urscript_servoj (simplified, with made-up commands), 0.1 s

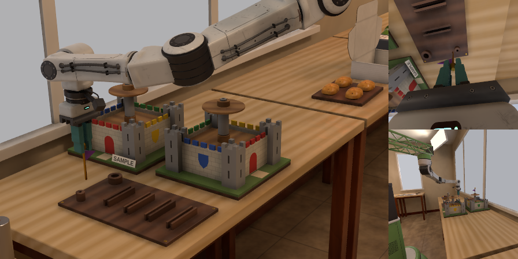R joints -33 72 87 63 -72 -84 8, 915 -28 157, 1 0 -100, 62 78 1, 15. Torso joints 560. Base. Camera 666 1495 771, -2 -93 -35, -100 3 -2
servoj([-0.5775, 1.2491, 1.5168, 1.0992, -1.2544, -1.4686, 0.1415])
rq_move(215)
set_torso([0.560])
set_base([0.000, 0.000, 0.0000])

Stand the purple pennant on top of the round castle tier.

servoj([-0.6442, 1.2761, 1.5359, 1.3352, -1.2740, -1.5363, -0.0202])
rq_move(231)
